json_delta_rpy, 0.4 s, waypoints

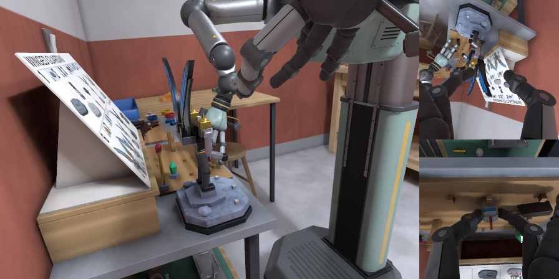R 496 -102 28, 49 3 -87, -7 100 0, 16, tips 0 -16 144, 23 96 135, 0 18 146, -23 96 135. L 547 370 303, 26 -61 -75, 92 40 -1, 44, tips 0 32 145, 23 -103 129, 0 -30 147, -23 -102 129. Base. Camera 706 629 345, -29 -89 -34, -94 34 -8

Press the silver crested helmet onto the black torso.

{"right": {"position": {"x": -1.5, "y": 5.2, "z": 22.3}, "grip": 0.01, "thumb": {"thumb_x": 0.0, "thumb_y": 33.2, "thumb_z": -20.8}, "index": {"index_x": 0.0, "index_y": -8.6, "index_z": 5.4}, "middle": {"middle_x": 0.0, "middle_y": -50.3, "middle_z": -37.9}, "ring": {"ring_x": 0.0, "ring_y": -8.6, "ring_z": 5.4}}, "left": {"position": {"x": 0.0, "y": 0.0, "z": 0.1}, "thumb": {"thumb_x": 0.0, "thumb_y": 0.1, "thumb_z": -0.1}, "index": {"index_x": 0.0, "index_y": -0.5, "index_z": 0.3}, "middle": {"middle_x": 0.0, "middle_y": 0.4, "middle_z": -0.1}, "ring": {"ring_x": 0.0, "ring_y": 0.5, "ring_z": 0.6}}}
